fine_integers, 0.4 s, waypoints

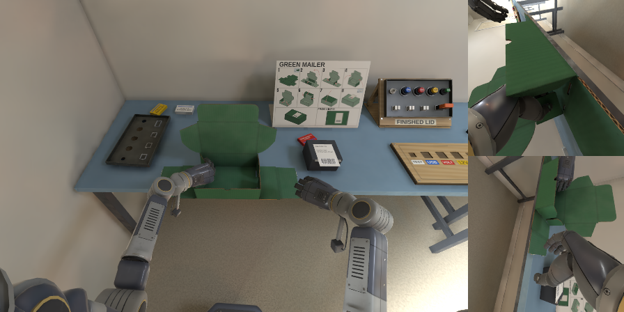R 490 -235 877, 54 -25 -80, 43 90 1, 60, tips 15 9 125, 21 85 125, 4 85 126, -13 85 122, -28 87 109. L 612 149 837, 86 10 -49, -10 100 3, 0, tips 16 -41 123, 21 -55 125, 4 -50 126, -13 -48 122, -28 -48 109. Base. Camera 105 3 1503, 66 4 -75, 6 -100 0
48956,-23460,87655,5615,24459,-1716,6041,1548,927,12470,2132,8464,12507,378,8473,12553,-1263,8490,12161,-2784,8666,10922,61209,14858,83656,-847,20865,853,0,1620,-4136,12303,2099,-5451,12539,442,-5049,12576,-1292,-4839,12207,-2797,-4827,10919,0,0,0

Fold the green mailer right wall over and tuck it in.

49288,-29240,79794,2727,23203,-1247,5431,1552,1432,12471,2130,8071,12585,379,8213,12555,-1263,8390,12161,-2769,8645,10920,61312,14858,82590,-886,20546,534,0,2046,-7787,10173,1919,-3176,11454,455,-3872,11887,-1121,-4293,11928,-2725,-4890,10961,41,49,1
